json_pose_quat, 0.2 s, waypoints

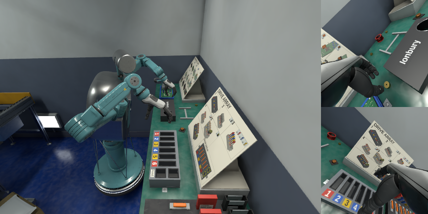R 339 -420 241, 0 0 -100, 94 -35 0, 96, tips 15 -12 123, 21 106 124, 4 106 125. L 529 152 70, 0 0 -100, -90 44 0, 31, tips 16 -23 125, 24 -70 126, 6 -70 125. Base. Camera 255 -1069 701, 13 85 -52, 99 -17 -3
{"right": {"position": [0.339, -0.420, 0.241], "rotation": [0.001, 0.821, 0.571, 0.000], "gripper": 0.096, "thumb": [0.015, -0.012, 0.123], "index": [0.021, 0.106, 0.124], "middle": [0.004, 0.106, 0.125]}, "left": {"position": [0.529, 0.152, 0.070], "rotation": [0.000, -0.530, 0.848, 0.001], "gripper": 0.031, "thumb": [0.016, -0.023, 0.125], "index": [0.024, -0.070, 0.126], "middle": [0.006, -0.070, 0.125]}, "base": [0.000, 0.000, 0.000]}

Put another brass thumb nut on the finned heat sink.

{"right": {"position": [0.339, -0.419, 0.241]}, "left": {"position": [0.529, 0.150, 0.059], "rotation": [-0.001, -0.530, 0.848, -0.001], "thumb": [0.016, -0.024, 0.125]}}
